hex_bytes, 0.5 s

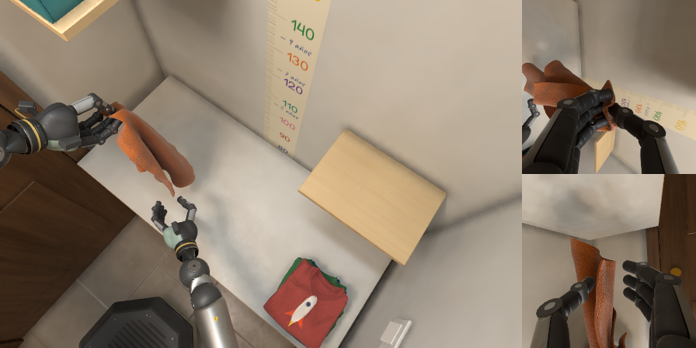R -258 961 262, -41 33 85, -90 1 -44, 41, tips 0 -30 145, 23 28 147, 0 29 147, -23 28 147. L -314 614 366, 51 59 63, 37 -81 46, 3, tips 0 8 142, 23 -4 144, 0 -13 147, -23 -5 145. Base. Camera 1176, 1 94 35, 100 -1 0

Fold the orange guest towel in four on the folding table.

7EF7BC95D800800800BBB8008387F38007D87F98007DE7F98007D87F9800800800800800800FFF800800800800800800800800800800800800800800800
